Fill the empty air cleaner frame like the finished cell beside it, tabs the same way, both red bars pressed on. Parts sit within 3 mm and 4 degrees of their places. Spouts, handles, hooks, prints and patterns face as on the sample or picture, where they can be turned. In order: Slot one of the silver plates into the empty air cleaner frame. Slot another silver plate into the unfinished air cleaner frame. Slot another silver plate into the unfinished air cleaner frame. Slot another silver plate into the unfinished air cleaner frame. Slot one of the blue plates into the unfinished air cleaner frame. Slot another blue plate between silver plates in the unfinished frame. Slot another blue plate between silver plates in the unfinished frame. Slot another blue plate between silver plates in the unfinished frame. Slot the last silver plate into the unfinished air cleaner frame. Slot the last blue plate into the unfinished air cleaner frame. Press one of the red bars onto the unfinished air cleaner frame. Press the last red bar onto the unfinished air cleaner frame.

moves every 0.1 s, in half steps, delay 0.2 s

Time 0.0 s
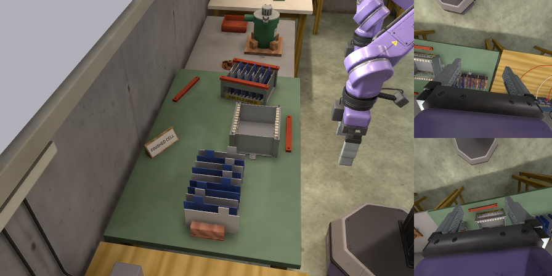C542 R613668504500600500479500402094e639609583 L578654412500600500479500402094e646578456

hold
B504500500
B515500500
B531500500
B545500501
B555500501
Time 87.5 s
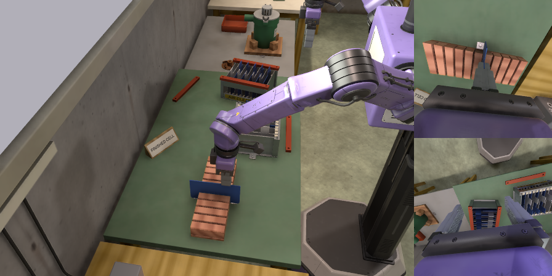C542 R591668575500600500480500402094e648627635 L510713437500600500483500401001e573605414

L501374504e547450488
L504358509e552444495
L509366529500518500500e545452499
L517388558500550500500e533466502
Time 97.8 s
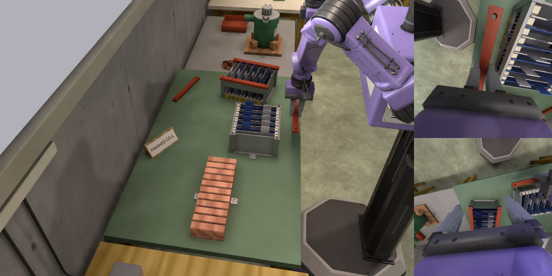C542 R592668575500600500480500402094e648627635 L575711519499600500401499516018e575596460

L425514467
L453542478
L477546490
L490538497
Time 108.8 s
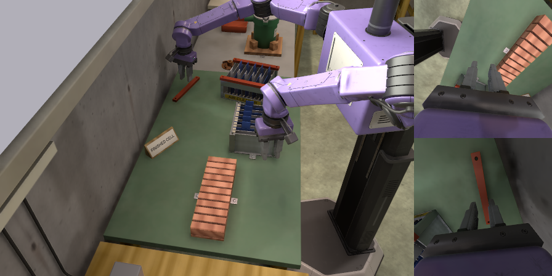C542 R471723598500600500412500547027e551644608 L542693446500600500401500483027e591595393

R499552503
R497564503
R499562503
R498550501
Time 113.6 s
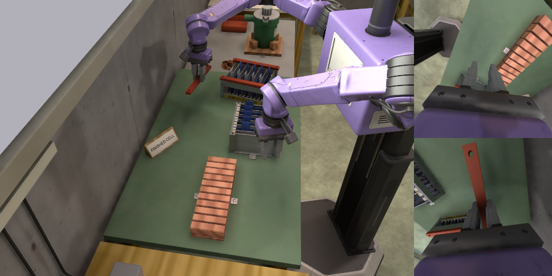C542 R491701557500600501407499536018e554632610 L542693446500600500401500483027e591595393

R597500386499482498500
R595500387500482500500
R595500387498484501500
R595506391497484499500
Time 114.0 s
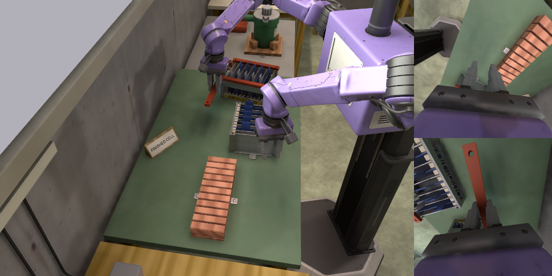C542 R506701538500600501403500526018e551631607 L542693446500600500401500483027e591595393

R582522407497488499500
R562540428499490498500e467522459
R539550457e476528471
R517548478
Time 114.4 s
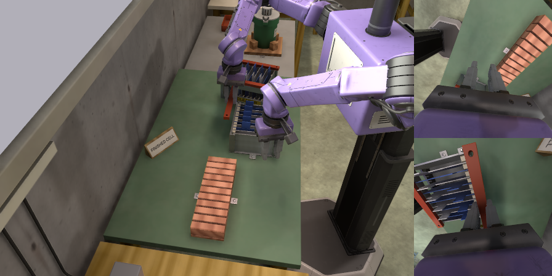C542 R520703523500600500402500518018e546631600 L543693445500600500401500483027e591595393

R506534493
R502522499
hold
hold
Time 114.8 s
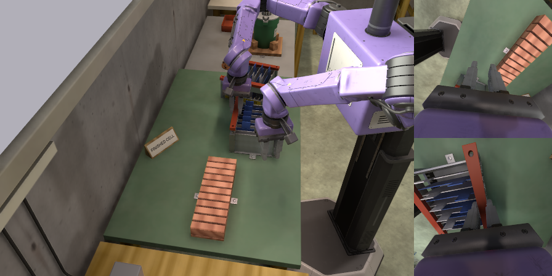C542 R522710520500600500401500517018e544634598 L542694446500600500401500483027e591595393

hold
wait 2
R500508500
R499516498
R499524498
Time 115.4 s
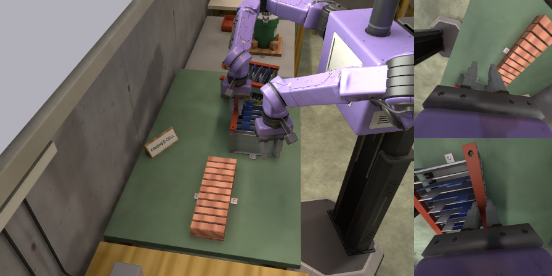C542 R522711520500600500401500517018e544635598 L542693446500600500401500483027e591595393

R497524499
R500520500
R500516500
hold
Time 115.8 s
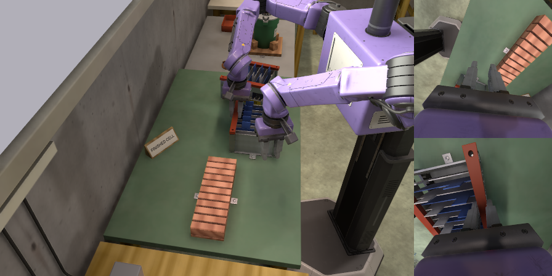C542 R522714520500600500401500517018e543636597 L543693446500600500401500483027e591595393

hold
hold
R500512500
R500520500
R500524500
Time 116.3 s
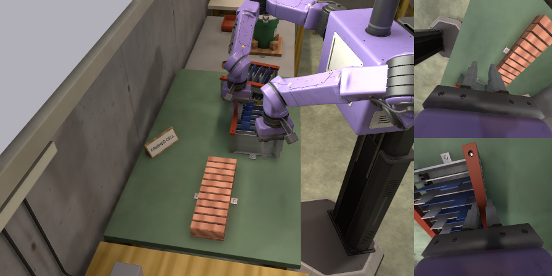C542 R522715520500600500401500517018e543637597 L543693446500600500401500483027e591595393

R500526500500500500500
hold
R500526500
hold
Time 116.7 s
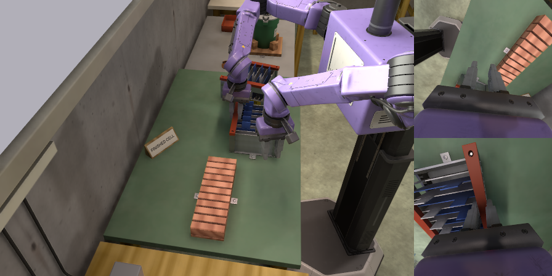C542 R522715520500600500401500517018e543637597 L543693446500600500401500483027e591595393

hold
R500518500
R500510500
R500502500
R500496500
hold
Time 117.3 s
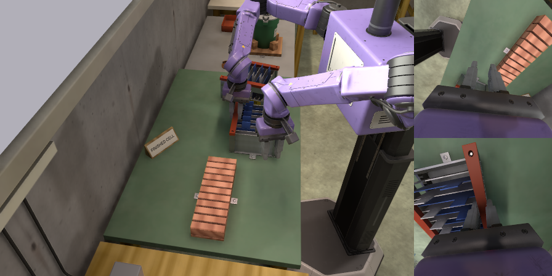C542 R522715520500600500401500517018e543637597 L543694446500600500401500483027e591595393

hold
hold
R500496500500500500510
R500496500500500500509
hold
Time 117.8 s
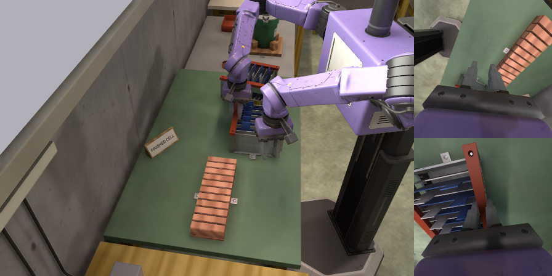C542 R522715520500600500401500517018e544637598 L542693446500600500401500483027e591595393

R502500499
R502498499
R502486499
R500466500
R500434500
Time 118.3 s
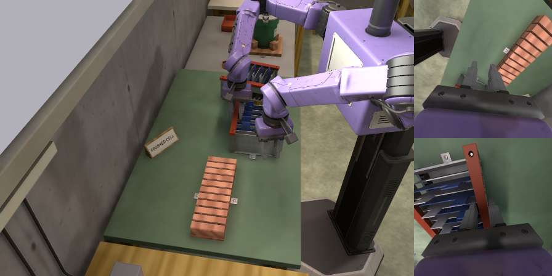C542 R522715520500600500401500517027e544636598 L542693446500600500401500483027e591595393

R500406500
R500396500
R500402500
R502424499
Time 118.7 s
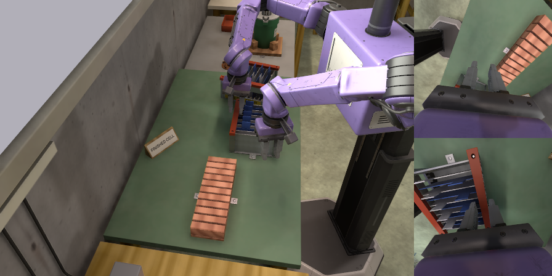C542 R522704520500600500402500517027e545630599 L542693446500600500401500483027e591595393

R502444499
R500466500
R500480500
hold
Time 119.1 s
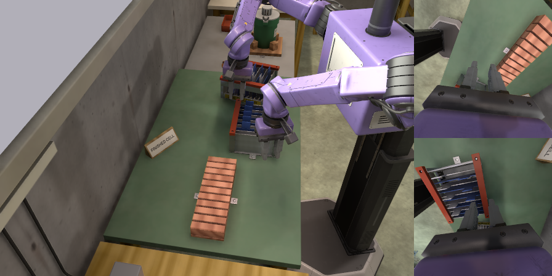C542 R522692520500600500402500517027e547626599 L543693446500600500401500483027e591595393

R500496500
hold
hold
hold
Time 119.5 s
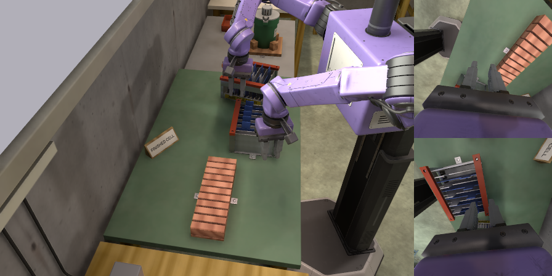C542 R522690520500600500401500517027e547625599 L542693446500600500401500483027e591595393

hold
hold
hold
hold
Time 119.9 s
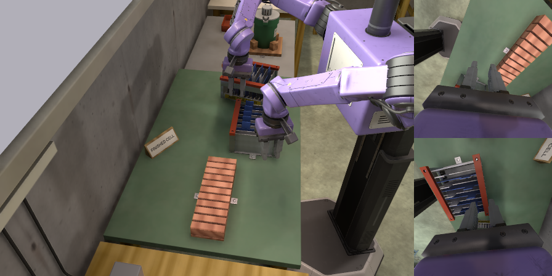C542 R522690520500600500401500517027e547625599 L542693446500600500401500483027e591595393

hold
hold
hold
hold
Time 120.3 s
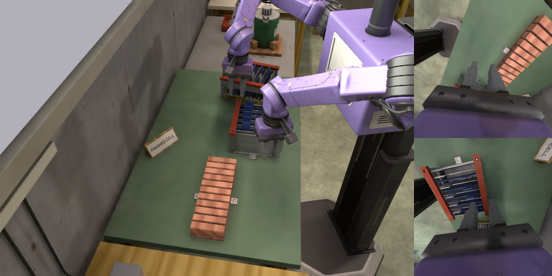C542 R522690520500600500401500517027e547625599 L542693446500600500401500483027e591595393

done
